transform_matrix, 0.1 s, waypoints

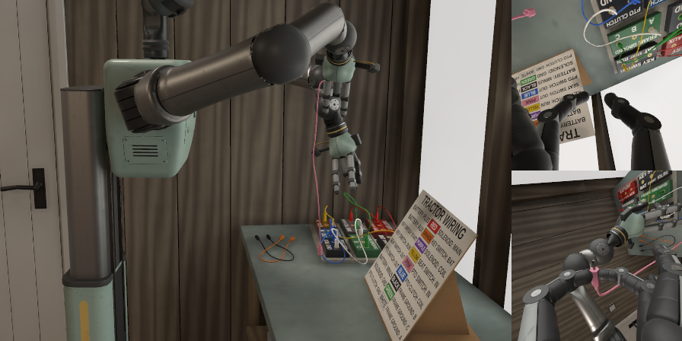R 518 78 557, 15 88 -46, -19 -43 -88, 5, tips 0 -14 129, 23 81 143, 0 9 131, -23 81 143. L 594 198 272, 38 -2 -93, 43 89 15, 21, tips 0 20 145, 23 -103 129, 0 -18 147, -23 -101 131. Base. Camera 298 -1396 606, 0 98 -19, 100 0 1
right matrix: 0.971 -0.188 0.149 0.518 -0.218 -0.431 0.876 0.078 -0.100 -0.882 -0.460 0.557; gripper: 0.005; thumb: 0.000 -0.014 0.129; index: 0.023 0.081 0.143; middle: 0.000 0.009 0.131; ring: -0.023 0.081 0.143
left matrix: -0.821 0.429 0.376 0.594 0.454 0.890 -0.024 0.198 -0.345 0.151 -0.926 0.272; gripper: 0.021; thumb: 0.000 0.020 0.145; index: 0.023 -0.103 0.129; middle: 0.000 -0.018 0.147; ring: -0.023 -0.101 0.131
base: 0.000 0.000 0.000

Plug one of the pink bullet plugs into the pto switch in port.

right matrix: 0.971 -0.188 0.149 0.517 -0.218 -0.432 0.875 0.079 -0.100 -0.882 -0.460 0.557; gripper: 0.000; thumb: 0.000 -0.011 0.127; index: 0.023 0.081 0.144; middle: 0.000 0.003 0.127; ring: -0.023 0.080 0.144
left matrix: -0.821 0.429 0.377 0.593 0.454 0.891 -0.025 0.200 -0.346 0.151 -0.926 0.272; thumb: 0.000 0.022 0.145; index: 0.023 -0.104 0.128; middle: 0.000 -0.019 0.147; ring: -0.023 -0.103 0.128
base: 0.001 0.005 -0.049
